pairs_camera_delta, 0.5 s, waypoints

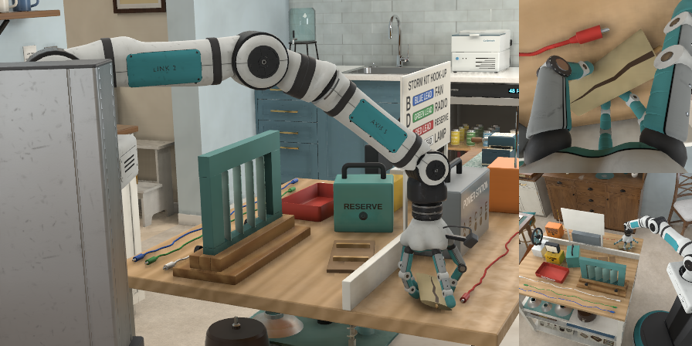R 339 233 1698, 5 98 21, -99 2 13, 48, tips 0 -42 147, 110 -36 132, 17 23 147, -15 21 147, -113 -37 129. Base. Camera 620, -4 -98 -21

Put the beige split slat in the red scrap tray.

position x=+2 y=+1 z=+0 rotation rx=-0.1 ry=+0.0 rz=+0.1 grip=-13 thumb thumb_x=+0 thumb_y=+0 thumb_z=+0 index index_x=+2 index_y=+0 index_z=-3 middle middle_x=-5 middle_y=-8 middle_z=+0 ring ring_x=+6 ring_y=-9 ring_z=+0 little little_x=+0 little_y=+0 little_z=+1 | base forward=+0 left=+0 turn_left=+0.0
